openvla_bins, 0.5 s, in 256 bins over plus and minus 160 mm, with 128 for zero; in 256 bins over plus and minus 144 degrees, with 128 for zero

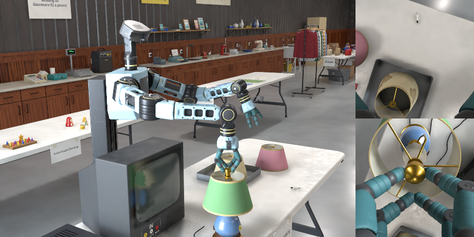R 198 194 1642, 2 98 22, -100 1 6, 20, tips 19 -18 131, 19 19 131, -19 5 127, -19 -7 127. L 422 29 2193, 45 89 6, -29 21 -93, 112, tips 19 94 113, 19 -94 113, -19 -94 113, -19 93 114. Base. Camera 857, -2 -98 -22

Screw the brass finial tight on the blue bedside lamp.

138 130 117 129 183 140 13 128 128 128 128 128 128 128 128 128 128 128 128 128 128 128 128 128 128 255 128 128 128 128 128 128 128 128 128 128 128 128 128 128 128
